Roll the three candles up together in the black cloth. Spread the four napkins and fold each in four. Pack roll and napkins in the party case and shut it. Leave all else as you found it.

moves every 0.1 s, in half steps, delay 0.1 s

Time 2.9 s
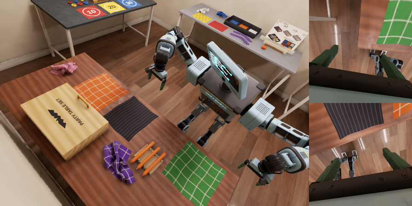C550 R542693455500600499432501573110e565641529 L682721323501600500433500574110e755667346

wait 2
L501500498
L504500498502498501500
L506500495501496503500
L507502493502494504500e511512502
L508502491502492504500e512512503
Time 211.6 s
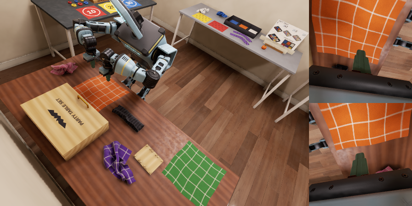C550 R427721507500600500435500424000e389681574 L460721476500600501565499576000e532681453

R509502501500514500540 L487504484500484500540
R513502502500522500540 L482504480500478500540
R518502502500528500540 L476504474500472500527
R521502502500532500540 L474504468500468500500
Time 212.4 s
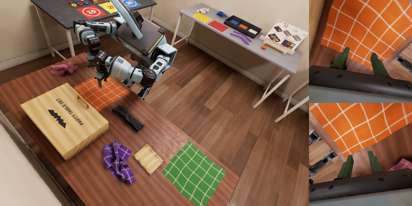C550 R433722509500600500413500451046e390681572 L451722466500600501534499594055e527682455

R521504502500536500500e506488495 L471506468500466500500e478494511
R522506500500534500500 L473506472500466500500
R525508495500534500500 L474508478499466502500
R526514491500534500500 L477518484500466500500
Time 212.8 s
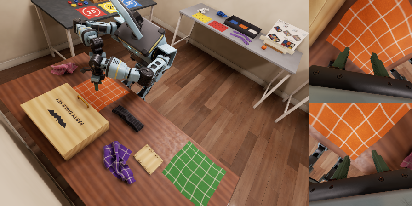C550 R438723509500600500402500479056e392679569 L445724459501600500504500600055e520681458

R526516484500534500500 L477516491500464500500
R528518480500534500500 L478518500499464502500
R529520479500536500500 L482520502499466502500
R528520476499536502500 L482520502500466500500
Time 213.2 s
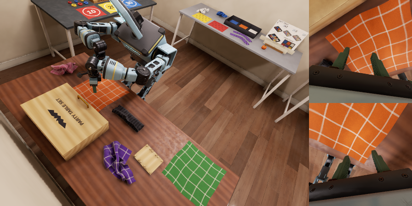C550 R444727505500600500400500505056e396680564 L440728457500600500478500598055e516683460

R528520476499534502500 L481520504500466500500
R527520477498534499500 L481520504500466500500
R527522477498534499500e520500475 L481522504500466500500e482504512
R530522477500534500500 L481522504500464500500
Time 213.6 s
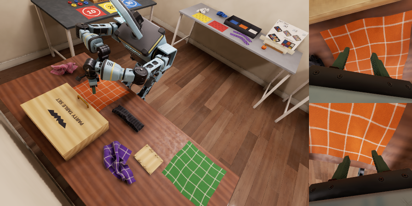C550 R450730501500600500404500528056e399682559 L436732458500600500457500590055e513685462

R530520477500534500500 L481520504500464500500
R527522477500534500500 L482522502500466500500
R523524480500530500500 L483526503500470500500
R521528483498526499500 L486528503500476500500
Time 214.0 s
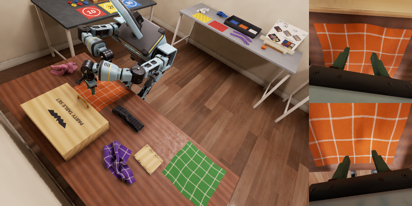C550 R456735496500600500415500552056e404682553 L432737459501600500434500575055e509687465

R515534488497518501500 L489534502499482502500
R510538492499512502500 L493538500499488502500
R505538496 L498538499
R501534498 L498534499
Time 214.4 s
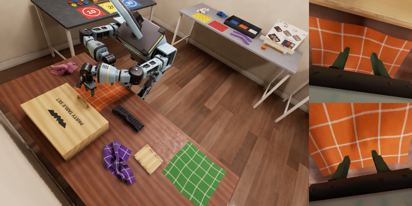C550 R460743493500600500424500565056e407687550 L430745459500600499424500565055e507692466

R500526500 L500526500
R500518500 L500516500500500500500
R500510500e500498500 L500510500
L500506500
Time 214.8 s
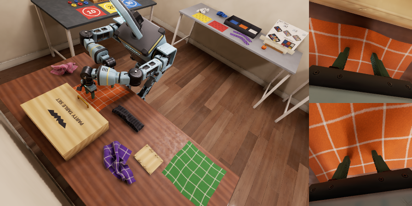C550 R460748493500600500424500565056e407690550 L430749459500600500424500565055e507694466

R500500500
R500500500
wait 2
R500502500 L500502500
R500504500 L500504500
R500506500 L500508500
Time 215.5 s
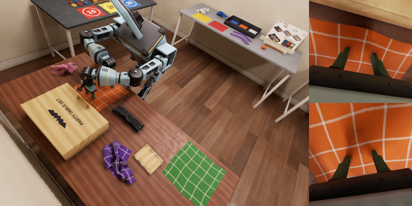C550 R460749493500600500424500565056e407689550 L430750459500600500424500565055e507695466

R500508500 L500508500
L500510500
R499506502
hold
hold
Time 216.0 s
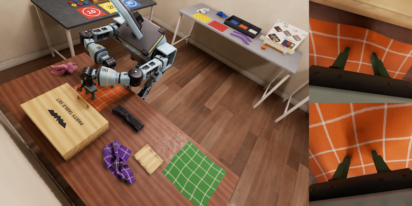C550 R460749493500600499424501565056e407689550 L430751459500600499424501565055e506695466

R500508500 L500508500
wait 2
R500506500502500501497 L500508500502500501497
hold
R499508502502500501497 L500510500500500500497
L499508502500500500497
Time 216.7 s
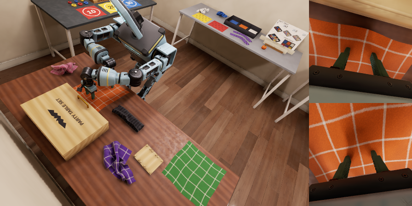C550 R460749493500600499424500565051e407689550 L430751459500600499424501565051e507695466

R499506502502500501497 L499508502502500501497
L500508500502500501497
R499508502502500501497 L500508500500500500497
L500508500500500500497
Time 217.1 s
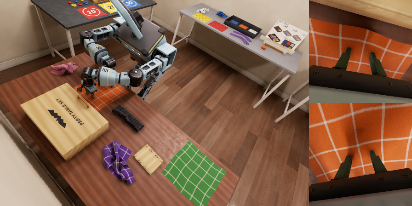C550 R460749493500600499424500565045e407689550 L430751459500600499424501565046e507695466

R497508501502500501497
L500508500503500499497
R499508502502500501497
L497508501500500500497
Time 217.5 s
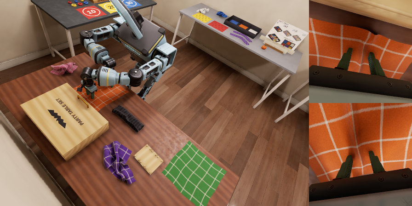C550 R460749493500600499424501565040e407689550 L430751459500600500424500565042e507695466

R497508501502500501497
L499508502502500501497
R497506501502500501497
R499508502 L500510500500500500497
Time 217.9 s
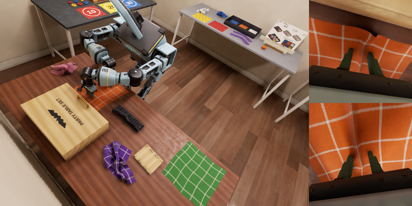C550 R460749493500600499424501565035e407689550 L430751459500600500424500564036e506695466

R499508502500500500497
L497508501500500500497
R497508501502500501497
L500508500502500501497
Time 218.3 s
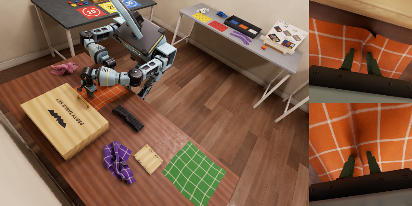C550 R460749493500600499424501565030e407689550 L430751459500600499423501564031e506695466

R500508500502500501497
L500508500500500500497
R497508501500500500497
L499508502500500500497
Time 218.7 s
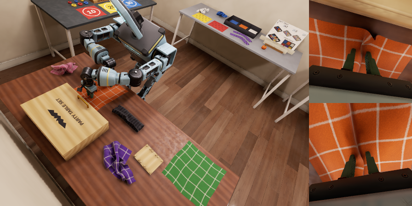C550 R460749493500600499424500565024e407689550 L430751459500600499423501564026e507695466

R497508501502500501497
L498508499502500501497
R499508502502500501497
L500508500500500500497
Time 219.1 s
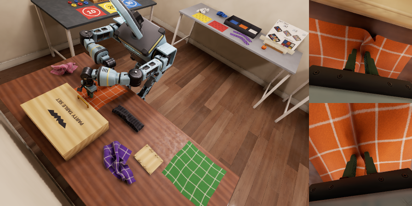C550 R460749493500600499424500565020e407689550 L430751459500600500423500564020e507695466

R499508502500500500497
L499510502500502500497
R499508502502500501497
L500508500502500501497
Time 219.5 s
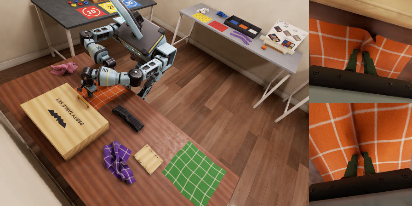C550 R460749493500600499424500565015e407690550 L430751459500600499424501565016e507695466

R500508500503500499497
L498508499501500498497
R497508501500500500497
L497508501500500500497
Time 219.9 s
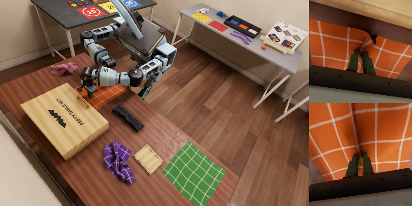C550 R460749493500600500424500565011e407690549 L430751459501600500424501565012e507695466

R499508502502500501497
L500508500500500500497
R499508502500500500497
L500510500500500500497
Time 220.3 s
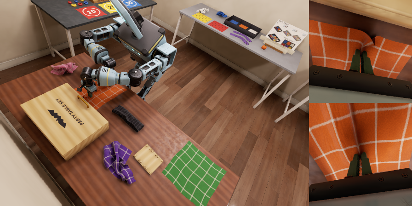C550 R460749493500600499424501565003e407690550 L430751459500600500424501565005e506695466

hold
L501508498
R499510502503500499497
hold
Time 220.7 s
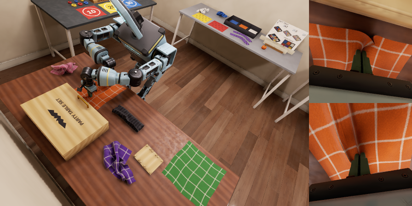C550 R460749493500600499424501565002e407690550 L430751459500600500424500565002e506695466

R499508502 L499508497500500500506
R499508502502500501506
hold
hold
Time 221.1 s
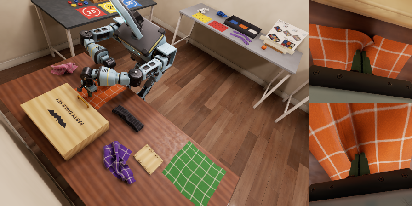C550 R460749493500600499424500565002e407690550 L430751459500600500424500565002e506695466

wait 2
L501510498
hold
L499508497
R499510502
hold
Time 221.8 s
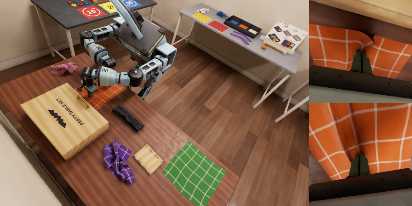C550 R460749493500600500424500565002e407690550 L430751459500600500424500565002e506695466

R499508502
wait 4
R499510502
hold
R499508502
L501510498
hold
L499508497
hold
R499510502
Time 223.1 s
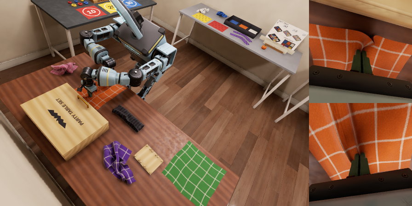C550 R460749493500600500424500565002e407690550 L430751459500600500424500565002e506695466

hold
hold
R499510502500498500490 L501508498500500500490
hold
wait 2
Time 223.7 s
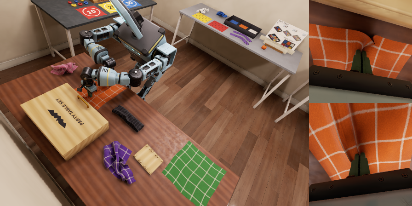C550 R460749493500600499424501565002e407690550 L430751459500600500424500565002e507695466

hold
R499504502 L498504499
R498496503502500501500 L497496501
R497484505 L496482502
R494468505503500499500 L495468504
R493458507 L494458505
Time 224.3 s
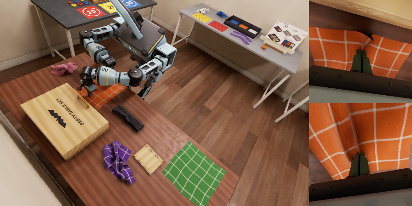C550 R459746494500600500424500564002e406688550 L429747460500600500424500565002e506694466

R490452508502502501500 L490452508502500501500
R486452510502502504500 L488450511
R485452512505500503500 L488452511502500504500
R484452513505500503500e500464507 L484452513504500505500
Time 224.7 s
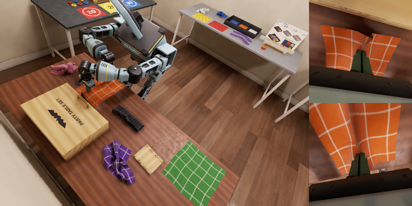C550 R456735496498600502424497565002e405683552 L427737462498600501424498565002e504689468

R484452513504500505500 L483452515504500505500
R482454516505500506500 L482454516504500505500
R480456518505500506500 L483458515504500505500
R479454517505500506500 L479456517505500506500
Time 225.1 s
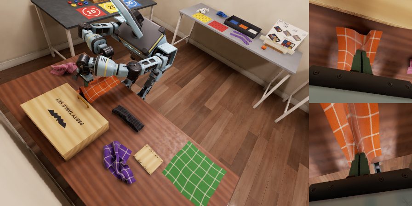C550 R453726499495600505424493565002e405677554 L423728464495600504424494564002e502685471

R477458520505500506500 L477458520505500506500
R474460521505500506500 L475460522505500506500
R473462523505500506500e497464519 L474462524505500506500
R474468521505500506500e499454523 L475468522505500506500
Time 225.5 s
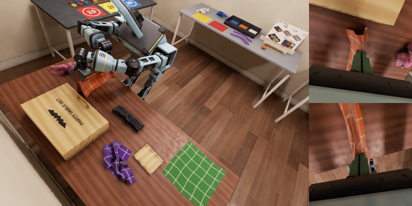C550 R447716504490599509425486564002e403669558 L417718470490599509424487564002e497680476

R478472519505500506500e500466517 L479474517504500505500
R484478513e497478515 L485478512504500505500
R490490508503500502500e497492508 L490488508
R495496504 L496494502501500503500
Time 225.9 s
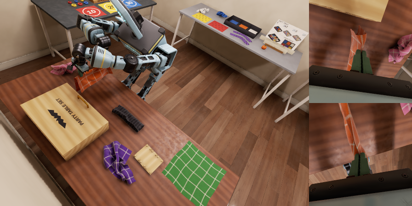C550 R443711507486598512425482564002e403664561 L414713472487599511425483563002e495677480

L499500502
L501502498500500500500
hold
hold
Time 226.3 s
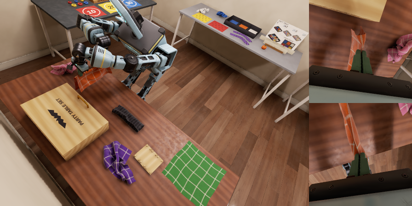C550 R443711507486598512425481563002e403664561 L414713472487598511425483564002e495677480

hold
hold
hold
hold
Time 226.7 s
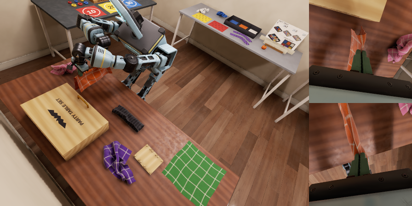C550 R443711507486598512425482563002e403664561 L414713472487599511425483564002e495677480

hold
hold
hold
hold
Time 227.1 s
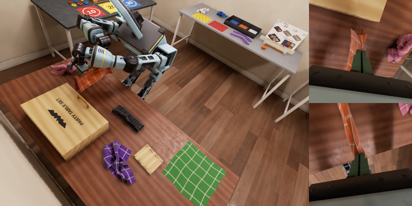C550 R443711507486598512425482563002e403664561 L414713472487599511425483564002e495677480

hold
hold
hold
hold
Re496518495
